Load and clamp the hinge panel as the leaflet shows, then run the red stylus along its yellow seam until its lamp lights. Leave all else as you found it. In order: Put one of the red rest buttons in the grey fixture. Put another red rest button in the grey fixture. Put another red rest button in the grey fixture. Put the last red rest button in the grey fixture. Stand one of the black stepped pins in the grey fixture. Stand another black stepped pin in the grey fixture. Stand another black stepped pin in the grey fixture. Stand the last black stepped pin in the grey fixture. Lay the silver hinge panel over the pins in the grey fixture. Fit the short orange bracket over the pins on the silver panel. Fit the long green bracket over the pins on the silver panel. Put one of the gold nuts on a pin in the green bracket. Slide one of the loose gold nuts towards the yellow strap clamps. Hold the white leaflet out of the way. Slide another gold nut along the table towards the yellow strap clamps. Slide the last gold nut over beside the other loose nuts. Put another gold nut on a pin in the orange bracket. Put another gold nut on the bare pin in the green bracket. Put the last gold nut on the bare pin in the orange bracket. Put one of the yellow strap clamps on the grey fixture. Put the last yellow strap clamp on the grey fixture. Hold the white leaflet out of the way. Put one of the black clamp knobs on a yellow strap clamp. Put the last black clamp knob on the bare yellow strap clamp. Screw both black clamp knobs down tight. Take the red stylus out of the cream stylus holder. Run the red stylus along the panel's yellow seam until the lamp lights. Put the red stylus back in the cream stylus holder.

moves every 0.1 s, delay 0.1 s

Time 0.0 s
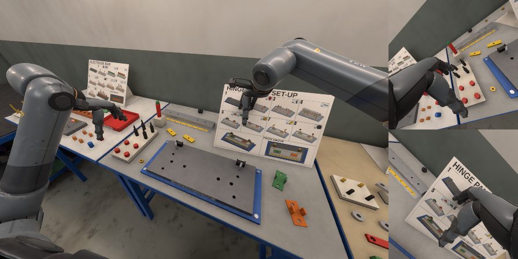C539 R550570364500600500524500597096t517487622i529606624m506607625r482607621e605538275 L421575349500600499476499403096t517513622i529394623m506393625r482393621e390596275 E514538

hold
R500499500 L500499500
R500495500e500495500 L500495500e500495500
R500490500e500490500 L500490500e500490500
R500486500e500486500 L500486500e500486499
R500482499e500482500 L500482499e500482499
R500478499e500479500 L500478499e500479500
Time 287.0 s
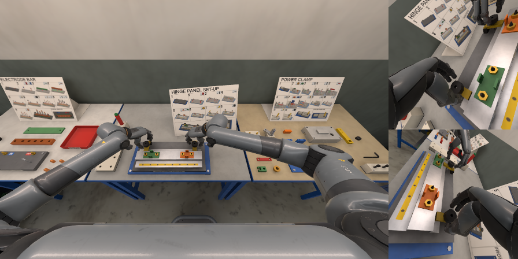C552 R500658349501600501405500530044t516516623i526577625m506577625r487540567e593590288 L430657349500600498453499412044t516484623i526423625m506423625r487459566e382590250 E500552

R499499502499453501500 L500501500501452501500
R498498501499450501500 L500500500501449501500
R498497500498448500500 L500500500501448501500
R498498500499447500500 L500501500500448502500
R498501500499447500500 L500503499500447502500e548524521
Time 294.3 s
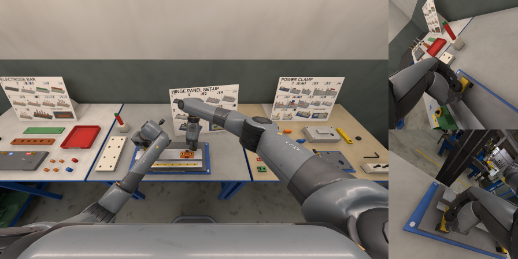C552 R500659349500600500483500401033t517521623i526571624m506570624r487540566e546580307 L430660348500600499594500466032t517479623i526430625m506432625r487460566e424621255 E500552

Rt501500500m500499500 Lt501494499i500503499m500503498
R500500500500504500500t501505499i500497500m500498499r500500499 L501500500499504500500t501486498i500506498m500505497r500500497
R501500500500514500500t501509499i500496500m500497499r500500497 L501500500500514500500t501484497i499507498m500507497
R501500500500527500500m500497499e532503500 L500499500500526500500t501488498m500506498r500500497
R501500500500540500500t501508499i500496499m500495498r500500497 L500499500500539500500t501487498m500507498r500500497
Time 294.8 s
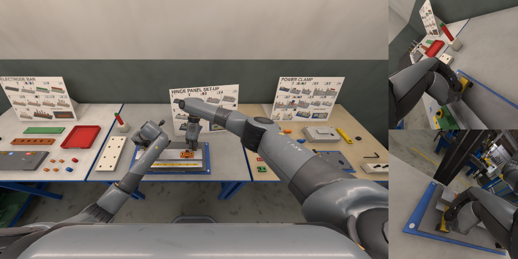C552 R500659349500600500474501403030t517523623i526571624m506568625r487540565e549580307 L430660348500600499591500458029t517478623i525432624m506434624r487460564e423621254 E500552

R502500500500548500500t501510498i500495499m500494498r500500497 L500499500500548500500t501486497i499507498r500500497e454483475
R502500500500552501500t501511498r500500497 L500499500500552499500t501484496i499508498m500508497r500500497
R502500500500553501500t502513497i500494499m500493498r500500497e557506481 L500500500500553499500t501482496i499509498r500500497
R502501500500552501500t502515496i499493498m500492497r500500497 L501500500501552499500t501483496
R502501499500552500500t503516496i499492498m500491497 L501500501501551499500r500499497
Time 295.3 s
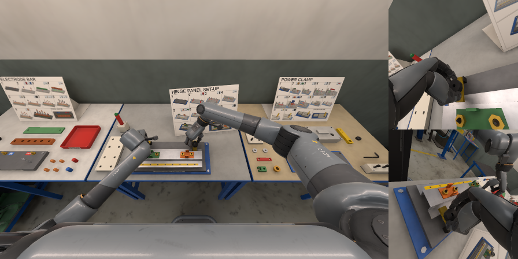C552 R500659350501600501410501456028t516524623i526571624m506568624r487540561e577584301 L430660349499600499528499404028t517477623i525432624m506434624r487460560e400611243 E500552

R502501499500549501500r500501498e534513473 L501500500500549499500m500509497
R501501499501546501500 L501500500499547499500
R501500498501544501500r500501499e514529468 L501500500499544499500r500499499
R500500498501543501500 L500500500500541499500
R500501498501543501500r500501499 L500500500500541500500
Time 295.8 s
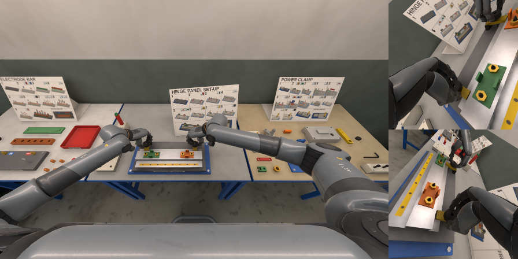C552 R501659349501600500409501541028t517525623i526571624m506567624r487541558e592591288 L430660349499600499442499418028t516477623i525432624m506434624r487459557e381587252 E500552

R500501498501544500500 L500500500499543500500
R500501498500546500500 L501500500499546499500
R499501498500549500500 L501500500499549499500
R499501498501551500500 L501500500499551499500
R499501499501552499500e453522489 L501500499499552500500
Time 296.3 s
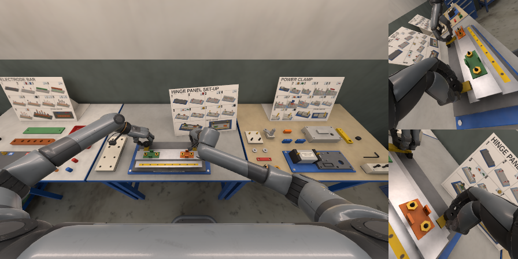C552 R500659349500600500469500595028t517525623i526571624m506567624r487542557e582611272 L431660349500600500401500487028t517477623i525432624m506434624r487458557e384583269 E500552

R499501499500553499500e450513499 L501500499500552500500
R499500499500553499500e448507504 L501500500499552500500
R499500499501550499500 L501500500499551501500
R499500500501542499500 L501500499499543501500
R499500500500531499500 L500500499499531501500
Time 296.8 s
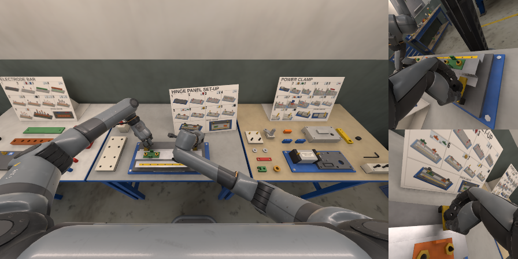C552 R500659349500600501559500581027t517524623i526570624m506567624r487542557e556618270 L431660349502600500432501573028t517477623i525432624m506435624r487458557e400584289 E500552

R499500500500517500500 L500500500499517501500
hold
hold
Rt502511498i500495499m500495498r500501500 Lt501488497i500506498m500505498r500499500
Rt500503500i500498500m500498500r500501500 Lt500496500i500502500m500502500r500499500
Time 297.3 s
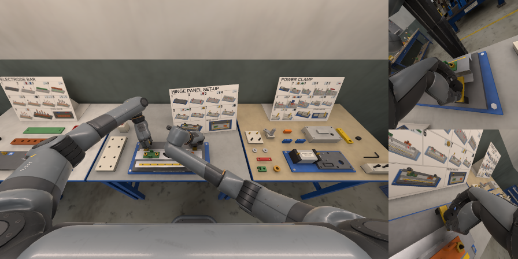C552 R500659349500600501579500561028t517524623i526570624m506567624r487542557e546617271 L431660349502600499455502589028t517478623i525432624m506435624r486458557e405584293 E500552

R500499500t500499500i500501500m500501500r500499500 L500499500t500501500i500499500m500499500r500501500
R500498500500498500500t500499500i500501500m500501500r500499500 L500498500500498500500t500501500i500499500m500499500r500501500
R500496500500488500500t500498500i500502500m500502500e514500502 L500496500500488500500t500502500i500498500m500498500
R500493500500476500500t500498500i500502500m500502500e528501501 L500493500500476500500t500502500i500498500m500498500
R501494500500463500500t500495500i501505500m500507500r500500502e541501499 L500494500500463501500t500506500i501494500m500491500r500500502
R501498500500453500500t500495500m500508500r500499505e551498498 L500497499500453500500t500504500m500491500r500501505
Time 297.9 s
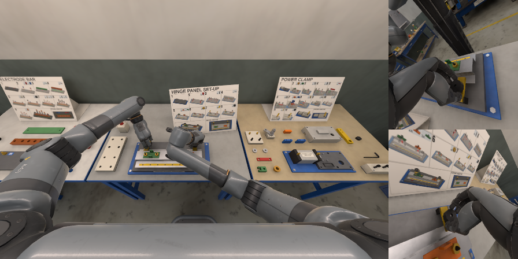C552 R500658348500600501567499574033t516521623i526573624m506570625r487542557e552617271 L431659349501600499440501580033t517480624i526429625m506432625r487458557e401584290 E500552

R501500500500449500500i500502500m500506500r500499505 L499499500500449500500t500502500r500501507
R501500500500448500500r500499506 L499500500500448500500r500501506
R501500500500448500500r500499505e550480507 L499500500501448500500r500501505e471495459
R501500501499448501500 L499500500501448499500
R501500501499450501500i500501500r500500502 L499500500501450499500r500500502
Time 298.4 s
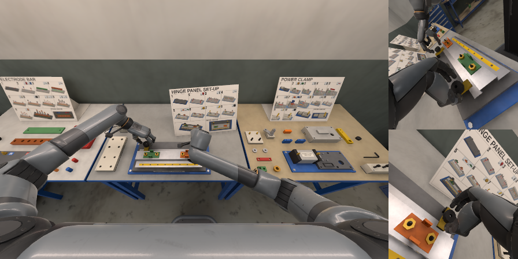C552 R500657349501600501483499598043t516517623i526576624m506577625r487540564e579612272 L431658349499600499400499501044t517484624i526424625m506423625r487460564e386583272 E500552

R501499501500452501500 L500501499501452500500
R500499501500454501500 L501501499501454500500e494513463
R500499502499455501500 L501501499501454499500e506533461
R501499502499455501500 L500500500501454499500
R501499503499455500500 L500499500501455500500
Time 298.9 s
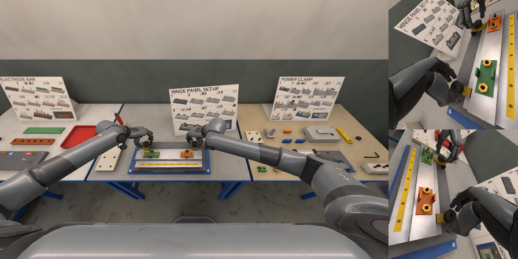C552 R500658349501600501413500548044t516516623i526577624m506577625r487540566e592593286 L430658349500600499436499423044t517484624i526423625m506423625r487460566e381587253 E500552

R500499502499455500500 L500500500501454501500
R498498501499452501500 L500501500501451501500
R498498501498449501500 L500501500501448501500
R498498500498447500500 L500501499500447502500
R498500500499447500500 L500501499500447502500
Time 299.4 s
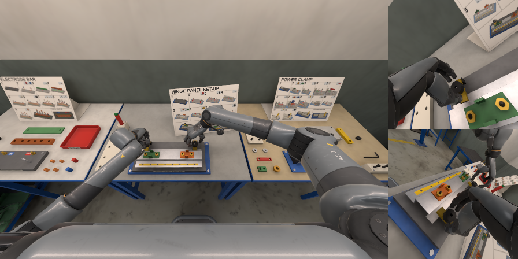C552 R500658350500600501406501465044t516516623i526577624m506577625r487540566e581583300 L429658349501600499519499402044t517484624i526423625m506423625r487460566e397609243 E500552

R498502500499448500500 L500503499500448501500
R498504499499451499500t501504500i500497500m500496500 L501505499500451501500t500496500i500504500m500505500e546516526
R498504499500459499500t501505500i500496500m500495500 L501505499499459501500t500495500i500505500m500506500e537509526
R499503499500470499500i500496500m500495500 L501504499499471501500t500495500i500505500
R500501499500485499500t500504500i500496500m500495500 L501502499499485501500t500496500i500505500m500506500
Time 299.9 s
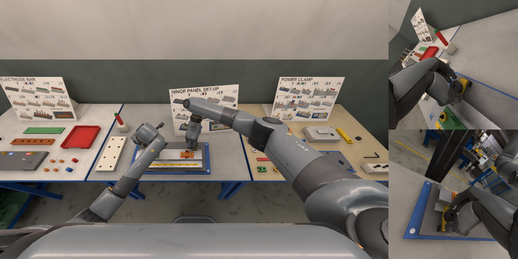C552 R500659349499600501470500405039t517519623i526575624m506574625r487540566e552580307 L429660348501600499589499454038t517481624i526426625m506427625r487460566e422621252 E500552

Rt500503500i500496500m500495500 Lt500501500i500505500m500506500
Rt500503500i500496500m500495500 Li500505500m500506500
R500500500500500499500t500503500i500496500m500499500 L501500500i500501500m500506500
Rt500504499i500499500m500498499 Lt500495499i500503499m500503498
R500500500500503500500t501511498i500496499m500495498r500500498 L501500500500504500500t501487498i500506498m500505497r500500498
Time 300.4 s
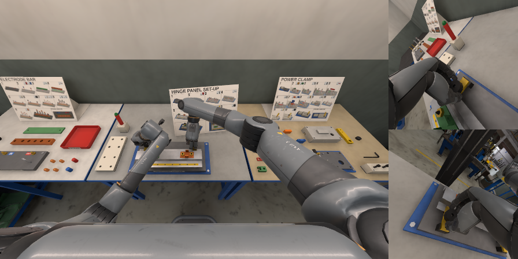C552 R500659349500600501483501402031t517522624i526571625m506569625r487540566e547580307 L429660348500600499594499466032t517481624i525431625m506434625r487460566e425621255 E500552

R500500500500514500500t501514497i500494498m500492497r500500497 L501500500500514500500t501481496i499509498m500508496r500500497
R501500500500527500500t501511498i500495499m500494498 L501500500500526500500t501485497i499507498m500507497
R501500500500540500500t501512498i499493499m500493498r500500497e547506497 L500500500500539500500t501488498i500506499m500506498r500500497e463490477
R501500500500548501500t501512497r500500497 L500500501500548500500r500500497
R501501500500551501500t501514497i499492499m500492498 L500500501500552500500
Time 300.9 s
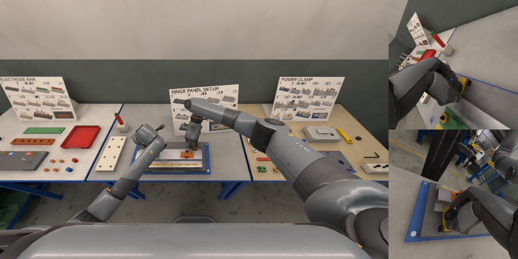C552 R500660349501600501449501414028t517524623i526571624m506568624r487540563e558582306 L429660349500600498576499435028t517478623i525432624m506434624r487460563e416619249 E500552

R501501500500552501500t502516496i499491498m500491497r500500497e556506481 L501500500501552499500t501486497i499507498m500507498r500500497e451472484
R502501500500553500500t502517496 L501500500501552499500t501484496i499508498m500508497
R502501500500552500500r500501497 L501500500500551499500t501483496i499509498r500499497
R502502500501549501500e534513473 L501500500499549499500
R502502500501546501500e523524469 L501500500499546499500r500499498
